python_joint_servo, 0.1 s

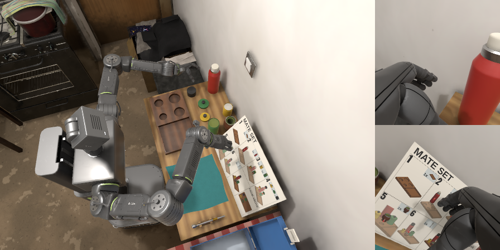R joints 124 18 -110 92 -94 69 -105, 569 -13 275, 0 0 -100, 100 0 0, 81, tips 13 -10 103, 18 89 104, 3 90 105, -11 90 102, -24 88 86. L joints -23 88 14 104 39 -41 115, 547 508 144, 63 -30 -72, -46 -89 -4, 81, tips 13 10 103, 18 -89 104, 3 -90 105, -11 -90 102, -24 -88 86. Torso joints 639. Base. Camera 417 -397 1300, 3 44 -90, 99 -14 -4
right.servo_j([2.161, 0.320, -1.923, 1.599, -1.640, 1.204, -1.841])
right.gripper.move(0.081)
right.move_thumb(0.013, -0.010, 0.103)
right.move_index(0.018, 0.089, 0.104)
right.move_middle(0.003, 0.090, 0.105)
right.move_ring(-0.011, 0.090, 0.102)
right.move_little(-0.024, 0.088, 0.086)
left.servo_j([-0.398, 1.531, 0.247, 1.817, 0.688, -0.711, 2.013])
left.gripper.move(0.081)
left.move_thumb(0.013, 0.010, 0.103)
left.move_index(0.018, -0.089, 0.104)
left.move_middle(0.003, -0.090, 0.105)
left.move_ring(-0.011, -0.090, 0.102)
left.move_little(-0.024, -0.088, 0.086)
torso.move(0.639)
base.move(0.000, 0.000, 0.000)

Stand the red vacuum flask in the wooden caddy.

right.servo_j([2.163, 0.320, -1.921, 1.597, -1.636, 1.206, -1.844])
left.servo_j([-0.644, 1.812, 0.309, 1.745, 0.589, -0.633, 2.504])
torso.move(0.638)
